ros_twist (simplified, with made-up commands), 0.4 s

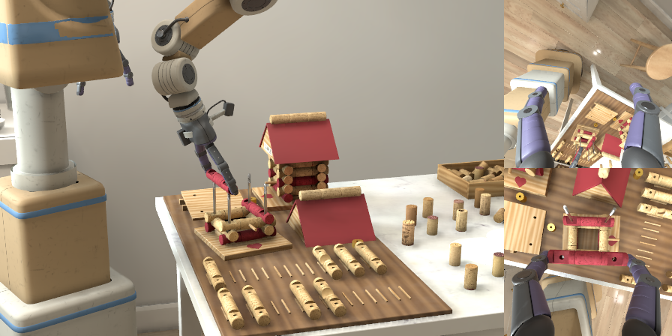R 304 -173 147, 37 -8 -93, -22 -98 0, 113, tips 0 -65 147, 0 65 147. L 299 302 270, 0 0 -100, 98 17 0, 126, tips 0 75 146, 0 -74 147. Base. Camera -611 -1517 658, 57 77 -29, 80 -60 -1

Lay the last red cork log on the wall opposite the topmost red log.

right_twist: {linear: {x: -0.001, y: 0.002, z: -0.012}, angular: {x: 0.00, y: 0.00, z: 0.00}}
right_gripper: {position: 0.099}
right_thumb: {thumb_x: 0.000, thumb_y: 0.000, thumb_z: 0.000}
right_index: {index_x: 0.000, index_y: 0.000, index_z: 0.000}
left_twist: {linear: {x: 0.000, y: 0.000, z: 0.000}, angular: {x: 0.00, y: 0.00, z: 0.00}}
left_gripper: {position: 0.126}
left_thumb: {thumb_x: 0.000, thumb_y: 0.000, thumb_z: 0.000}
left_index: {index_x: 0.000, index_y: 0.000, index_z: 0.000}
cmd_vel: {linear: {x: 0.000, y: 0.000}, angular: {z: 0.000}}
